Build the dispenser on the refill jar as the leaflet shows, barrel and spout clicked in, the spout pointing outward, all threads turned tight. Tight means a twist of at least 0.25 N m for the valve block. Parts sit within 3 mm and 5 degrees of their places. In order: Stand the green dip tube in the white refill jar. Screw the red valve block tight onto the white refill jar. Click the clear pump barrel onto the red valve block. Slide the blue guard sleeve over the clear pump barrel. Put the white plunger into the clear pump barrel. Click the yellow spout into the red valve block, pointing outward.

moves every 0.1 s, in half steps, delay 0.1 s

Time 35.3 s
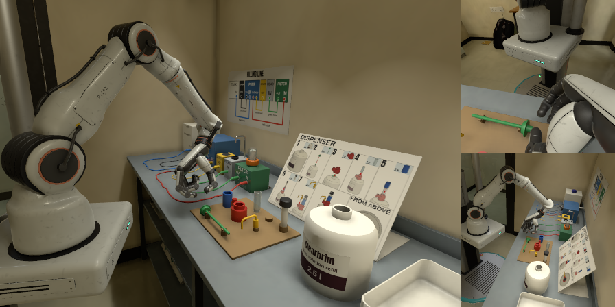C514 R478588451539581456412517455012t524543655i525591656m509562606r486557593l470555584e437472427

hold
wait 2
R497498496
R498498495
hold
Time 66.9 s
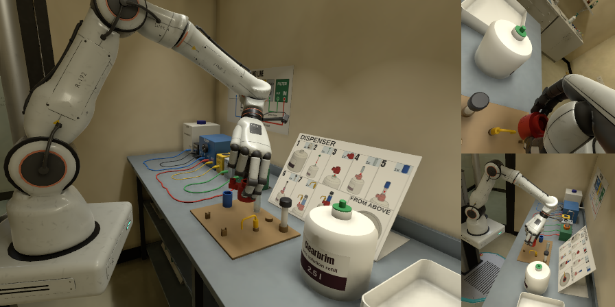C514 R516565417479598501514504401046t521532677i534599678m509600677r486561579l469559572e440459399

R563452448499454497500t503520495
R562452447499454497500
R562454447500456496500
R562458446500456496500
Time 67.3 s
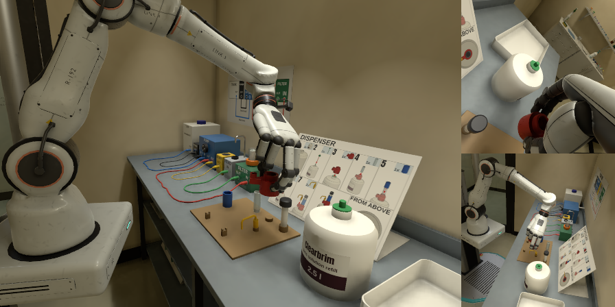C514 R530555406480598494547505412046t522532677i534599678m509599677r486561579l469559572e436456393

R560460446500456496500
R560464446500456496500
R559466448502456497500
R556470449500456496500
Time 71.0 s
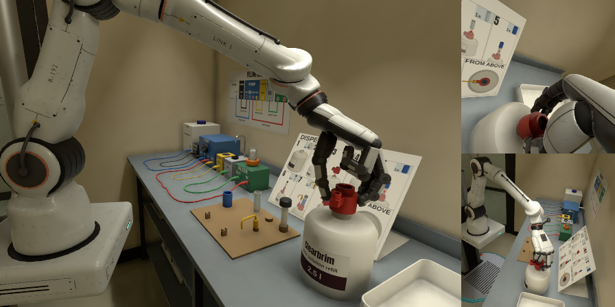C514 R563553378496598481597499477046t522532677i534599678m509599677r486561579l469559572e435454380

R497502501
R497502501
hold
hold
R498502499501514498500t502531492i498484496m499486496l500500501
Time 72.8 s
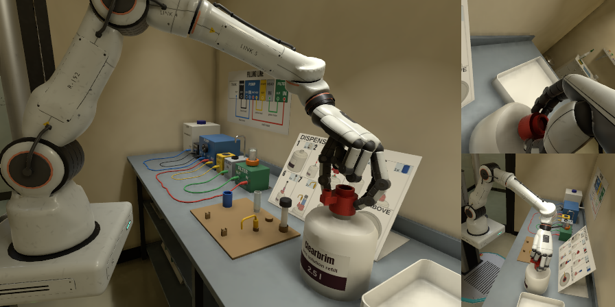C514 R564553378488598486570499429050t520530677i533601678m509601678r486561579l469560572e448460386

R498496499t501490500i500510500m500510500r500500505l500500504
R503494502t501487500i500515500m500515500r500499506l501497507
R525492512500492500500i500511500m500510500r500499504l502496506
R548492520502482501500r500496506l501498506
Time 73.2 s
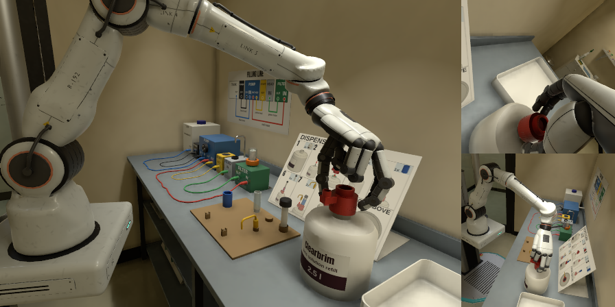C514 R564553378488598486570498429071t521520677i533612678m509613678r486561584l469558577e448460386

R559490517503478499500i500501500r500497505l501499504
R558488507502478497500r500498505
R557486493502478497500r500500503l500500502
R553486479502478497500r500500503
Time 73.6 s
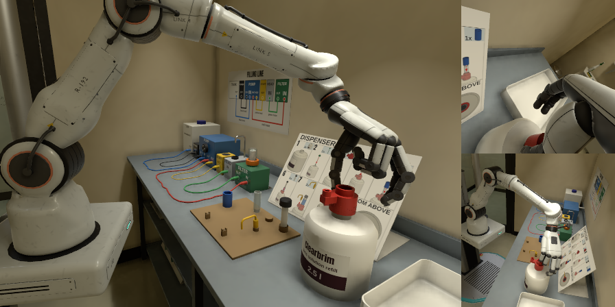C514 R576551382490598485580499440080t522515677i534617678m509617678r486557591l470555583e454464387

R542492466502478497500
R531496458502478497500l501500500
R516498451504478497500
R501496450504480497500
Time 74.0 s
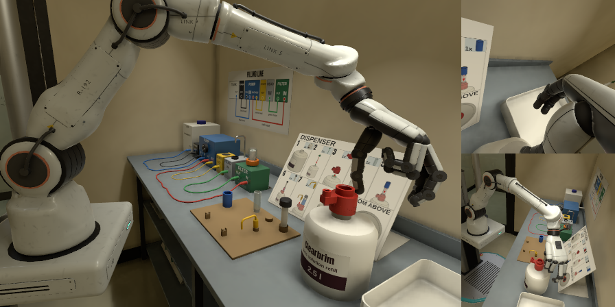C514 R586550376493598484589499454080t522515677i534617678m509617678r486557594l470555585e458466383

R486496451502478497500
R473498458502478497500
R459498468504480497500
R450498479503480499500
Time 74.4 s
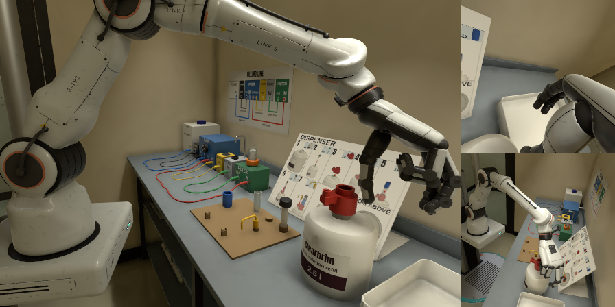C514 R584550366496599485595499469080t522515677i534617678m509617678r486557594l470555585e453463378

R444498494503480499500
R442498506502478501500
R443498523502478501500
R449498538502480501500
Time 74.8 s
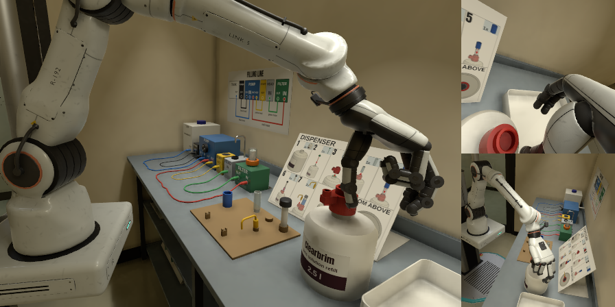C514 R573549364499599486599498485080t522515677i534617678m509617678r486557594l470555585e441456376

R461500549503480502500
R471500557503478502500
R484500562503478502500
R497498567503480502500
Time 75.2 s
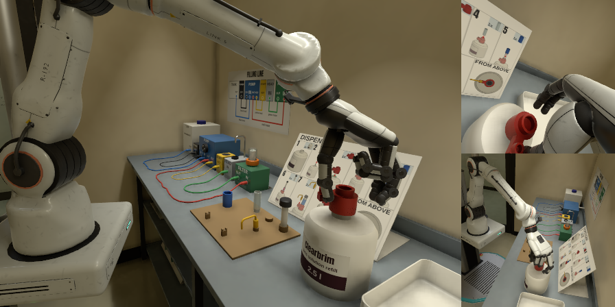C514 R565550374502599487600499501080t521516677i534617678m509617678r486557594l470555585e433453377

R512500564503480502500
R525500558503478502500
R539500545503478502500
R548500534503480499500t501501500
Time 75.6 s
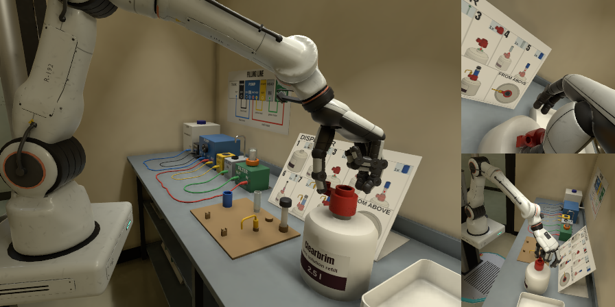C514 R567550388503599488598500518081t521515677i534617678m509617678r486557594l470555584e435454378

R551500519503480499500
R550498505504480500500t501502500
R548498488505478498500
R542498473504478497500
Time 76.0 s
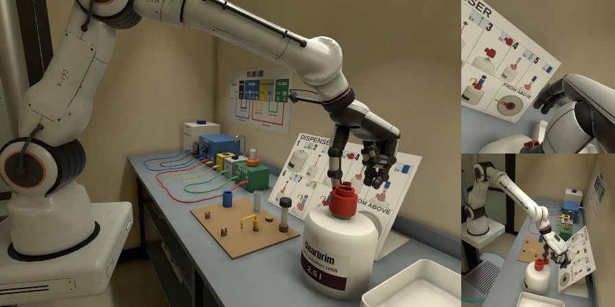C514 R578550393503599489594501533081t522514677i534617678m509617678r486557594l470555584e447459379

R531498460504480497500t500503500
R519498453503480499500t499503500
R504498447503480499500
R489500446503480499500t498500500
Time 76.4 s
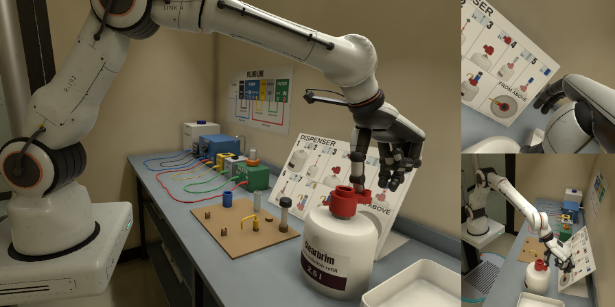C514 R585550388505600491589500546079t523517677i534617678m509617678r486557594l470555584e455464375

R473500450503478502500t498499500
R461500455503478502500t498498500
R448500466502480501500t498498500
R438500479501480503500t498497500
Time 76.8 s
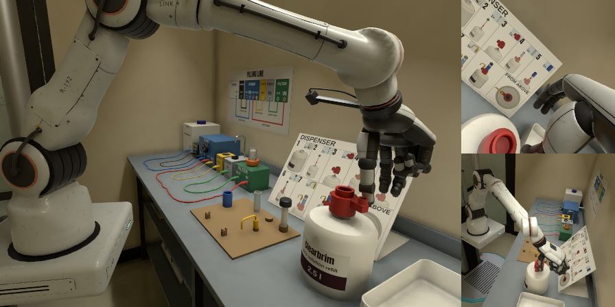C514 R582550377506600494579499562078t522518677i534617678m509617678r486557594l470555584e454464370

R434500495501478503500t499497500
R436500508502478505500
R440500526502480505500t501498500
R445500538500480504500
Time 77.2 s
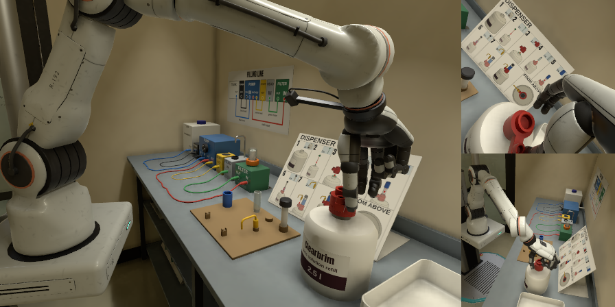C514 R569550375507600496567499574080t519516677i534617678m509617678r486557594l470555584e447460368

R454500550500480504500t502499500
R466500557502478505500
R481500558503478504500t503500500
R496500560503480504500
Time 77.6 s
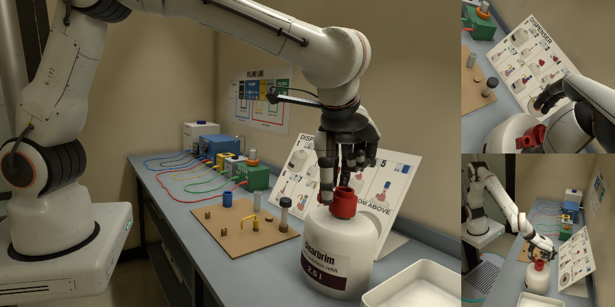C514 R559550385506600497555500584081t520514677i534617678m509617678r486557594l470555584e443458371

R512500557503480504500
R523500549501478503500t502502500
R533500535501478503500
R544498524502480501500t500503500
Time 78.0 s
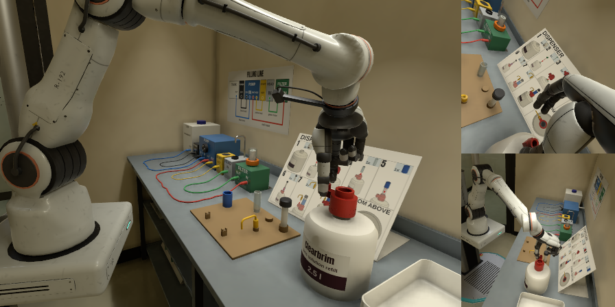C514 R561551397504600498541500591082t522513677i534617678m509617678r486557594l470555584e450461373

R548498508502480501500
R547500494502478501500t498503500
R542500478502478501500t498503500
R534500464502480501500t497501500
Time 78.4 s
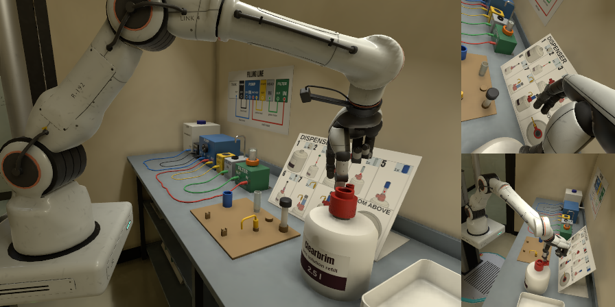C514 R571551400503600499525500597080t524516677i534617678m509617678r486557594l470555584e463471373

R522500453502480501500
R512500450502480501500
R503500465
R499500486499498502500t498498500
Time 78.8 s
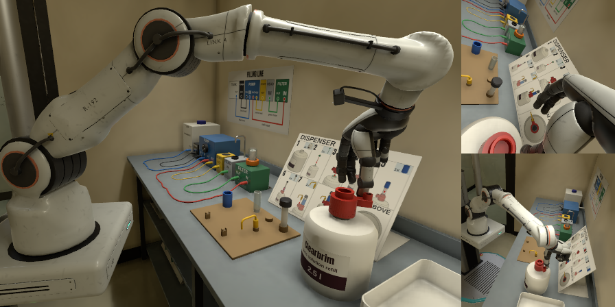C514 R576551392503600500509499600078t521518677i534617678m509617678r486557594l470555584e474482369

hold
Rt499497500
Rt500497500
hold
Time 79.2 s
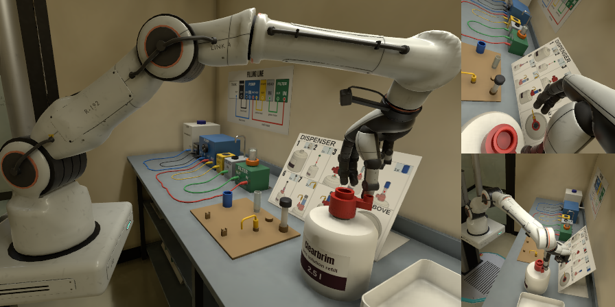C514 R577551390502600500508500600078t520517677i534617678m509617678r486557594l470555584e475484368

Rt501497500
hold
R493498487500494500500
R486498464500486500500
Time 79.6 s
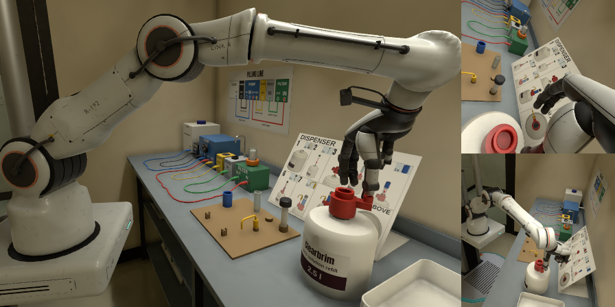C514 R577551390502600500508500600080t520515677i534617678m509617678r486557594l470555584e475484368

R474498449499480502500
R459498450501478503500t501499500
R446500461501478503500
R438498472500480504500
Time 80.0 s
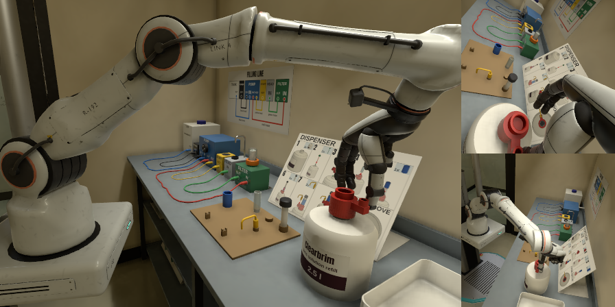C514 R572551381502600500495500600081t521515677i534617678m509617678r486557594l470555584e475484365

R441498483500482504500
R456498493498486503500
R476502498498492503500t501505500i500495500m500495500
R500510500t501504500i500498500m500498500
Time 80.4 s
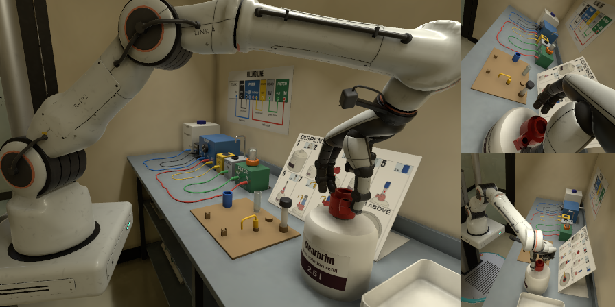C514 R561551377502600500482500598081t521515677i534617678m509617678r486557594l470555584e470478364

R515516497t501516499i500493500m500494499r500501497l500501498
R520516497t502530495i499486498m500486497r500500496l501500496
R515510497t502531494i499483498m500484497r500500496l501501496
R505504498t499487501i500505500m500504501r500500503l500500502
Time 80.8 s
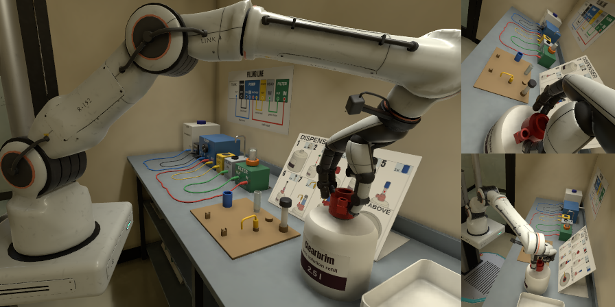C514 R563554377500600500481500598053t522533675i533607678m509608677r486557591l470556582e473482364

Rt497480502i500509501m500508502r500500503l500500503
Rt497478502i500510501m500509502r500500503
Rt499494501i500503501m500503501l500500501
Rt501502500i500499500m500499500
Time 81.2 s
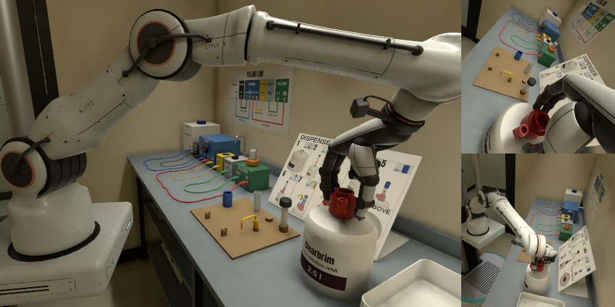C514 R564555377500600500481500598074t521518676i533613678m509613678r486557593l470556584e474483364

Rt501505500
R496496503
hold
hold
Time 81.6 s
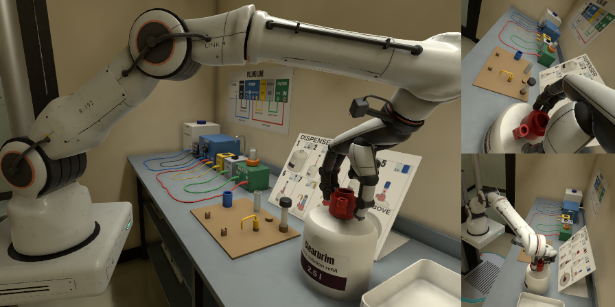C514 R564555377500600500481500598071t521520677i533612678m509612678r486557594l470556584e474483364

hold
R499496502500490500500t500501500i500499500m500499500
R499496506500482500500t500507499i500496499m500496499r500500498l501500498
Rt500504500i500495500m500495500r499500500l501500500
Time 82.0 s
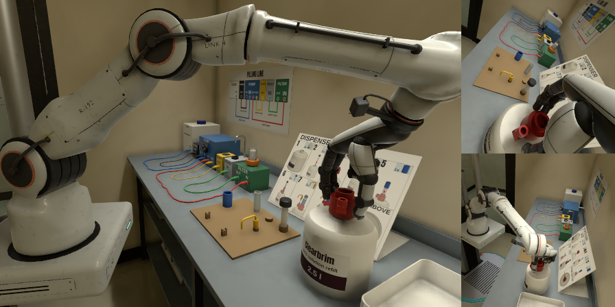C514 R564554377500600500478500598070t521521677i533612678m509612678r486557594l470556584e474484364

R499498502500496500500t500504500i500496500m500495500r500500501
Rt500503500i500496500m500495500r500500501
Rt500503500i500496500m500495500
Rt500503500i500496500m500495500
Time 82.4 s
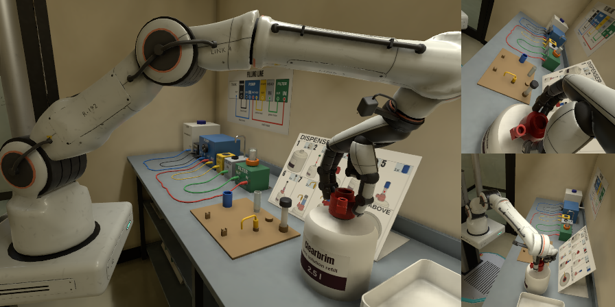C514 R564554378500600500472500596058t522527676i533606678m509605678r486557594l470556584e476486364

Rt500503500i500496500m500495500
Rt500504500i500496500m500495500
Ri500496500m500501500
Rt500504500i500501500m500501500
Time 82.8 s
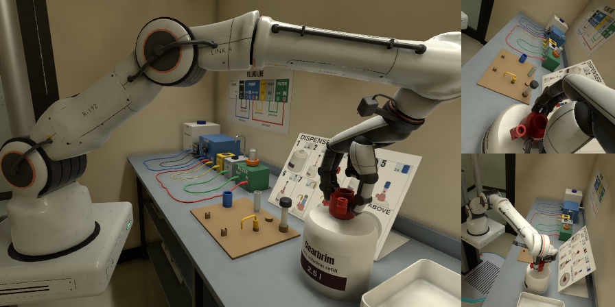C514 R564554378500600500472500596049t522531676i533602678m509600678r486557594l470556584e476486364

Rt500506499i500498500m500495499r500500499l500500499
Rt501513498i499493499m500491498r500500496l500500496
R497498501500502500500t501519496i499488498m500488497r500500496
R496498500500512500500i499490498r500500496l501501496
R497498498500520500500t501521495i499489497m499488496r500500496l501501496
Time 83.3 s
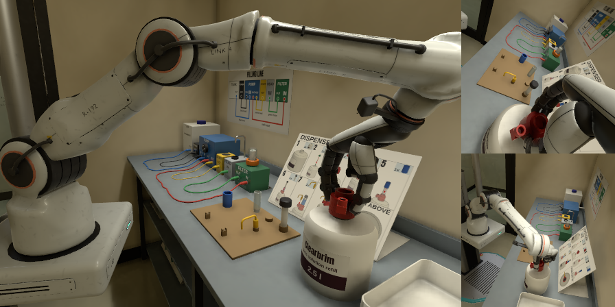C514 R564554378500600500473500596046t522533676i533601678m509599678r486557591l470556582e476485364

R497498498500526500500t502521495r500500496
R498498499498526499500t503521495i499490498r500501496l500501497
R497496501499526497500r500501496l500501497
R496496500501526498500
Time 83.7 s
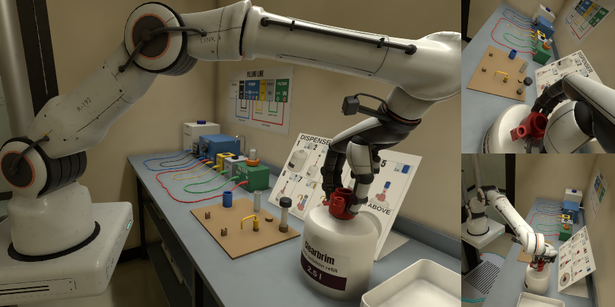C514 R564555378499600500490500599045t521533676i534600678m508599678r486557585l470557577e472480364

R496498500501528498500r499501497l500501497
R496498500501528498500
R496496500499526497500
R496496500498526499500t504521496r500502499l500501499
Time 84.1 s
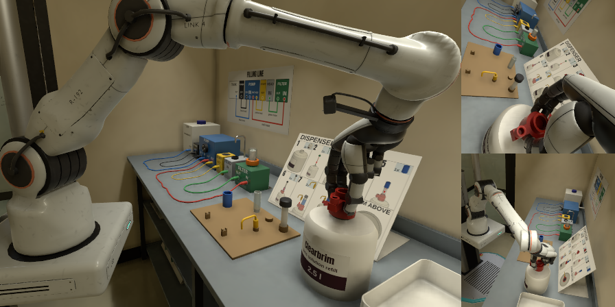C514 R564555378499600500510500599045t520533676i534599678m508599678r486558581l469559573e466474364

R496498500500526500500
R496498500501526498500
R496498500499528497500t505521495r499502499
R496498500499528497500
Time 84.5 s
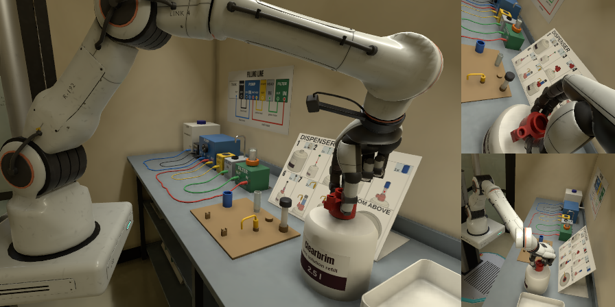C514 R564555378499600500529500596045t519533676i534599678m508599678r486560580l469560572e460469365

R497498501499528497500
R497498501500526500500t509521496i498490498
R497498501500516500500
Rt512521496
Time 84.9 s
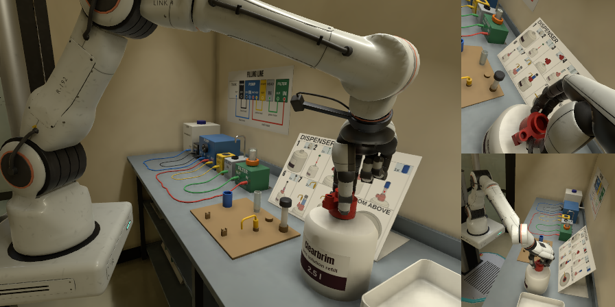C514 R563555378499600500546500589044t516533676i534598678m509599678r485561580l469560572e455465366

R497498501499504497500
Rt513522496
hold
Rt514522495
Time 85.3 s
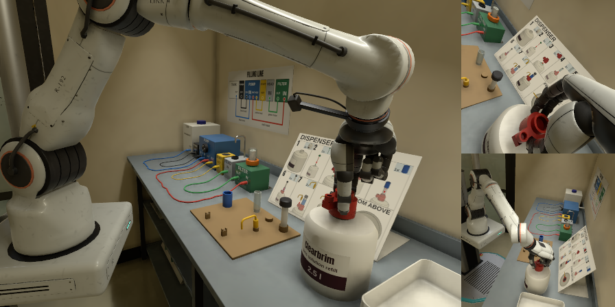C514 R563555378500600500548500588044t516533676i534598678m509599678r485561580l469560572e454464366

Rt511517497i498493499m500491498
Rt504506499i499498499m500497499
Rt500499500i500501500m500501500
Rt500499500i500501500
Rt501499500i500502500m500502500
R498498499t501498500i500502500m500502500
Rt502495500i500505500m500505500r500499502l500499502
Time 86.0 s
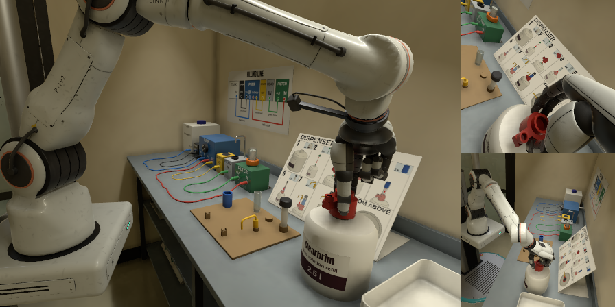C514 R563555378500600500549500587049t515531676i534600678m509601678r485561580l469560572e454464366

Rt504490500i500510500m500510500r500500505l500500504
Rt504490500i499510500m500510500r500498505l501498505
Rt503494500r501495506l502497508
Rr500497506l501497506
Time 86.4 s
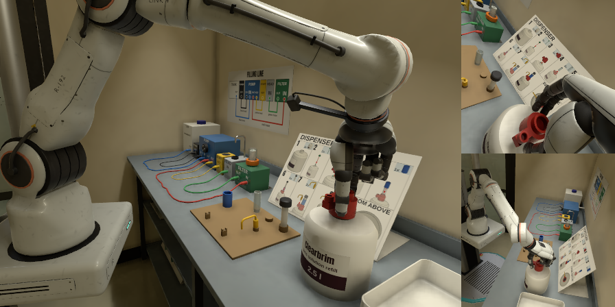C514 R563555378500600500549500587068t519521676i534610678m509611678r485560584l469559576e453464366

Rt501500500i500501500r500498505l500500502
Rl500500503
Rr500500503
hold
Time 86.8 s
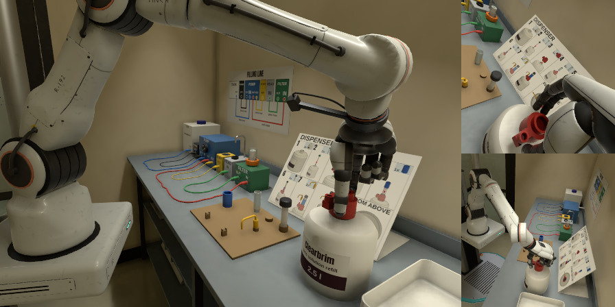C514 R563555378500600500549500587072t521519676i534613678m509613678r486556591l469556582e453464366

Rr500501502l501499501
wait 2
R498496499
R497490501
R497484501
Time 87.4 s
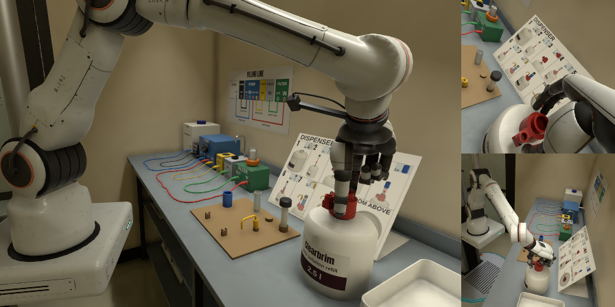C514 R563554378500600500549500587072t521520676i534613678m509613678r486557594l470555585e453464366

R497476501
R498470499
R498468499
R498468499
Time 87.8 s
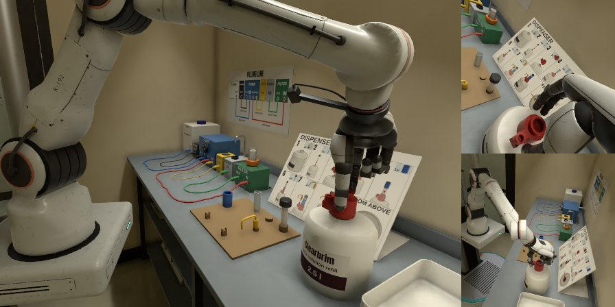C514 R563550378500600500549500587072t521520676i534613678m509613678r486557594l470555585e452463367

R497470501
R500470500
R500472500
R497478501
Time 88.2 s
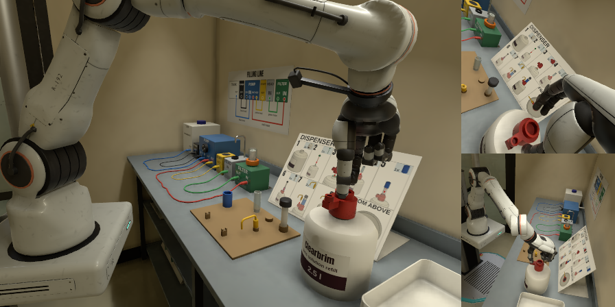C514 R563544378501600500549500587072t521520676i534613678m509613678r486557594l470555585e451462367

R497486501
hold
R498498499
hold
